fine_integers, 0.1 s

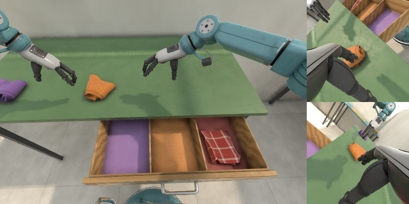R 570 -26 909, 0 21 -98, 1 98 21, 96, tips 15 -12 123, 22 106 124, 4 106 125. L 540 375 909, -1 21 -98, -6 98 21, 96, tips 15 12 123, 21 -104 125, 4 -106 125. Base. Head 0 54. Camera 167 0 1287, 58 0 -81, 0 -100 0
56972,-2644,90943,-111,-31223,-3338,9600,1478,-1172,12312,2161,10583,12420,402,10621,12526,53999,37533,90938,946,-31176,-3274,9600,1483,1200,12297,2128,-10420,12475,402,-10607,12541,0,0,0,-3,9479

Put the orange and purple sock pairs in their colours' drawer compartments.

56989,-2673,90929,-111,-31221,-3340,9600,1482,-1186,12341,2154,10577,12422,408,10643,12523,54008,37502,90936,946,-31175,-3276,9600,1492,1195,12372,2128,-10614,12455,408,-10629,12538,-3,6272,-111,-7,9478
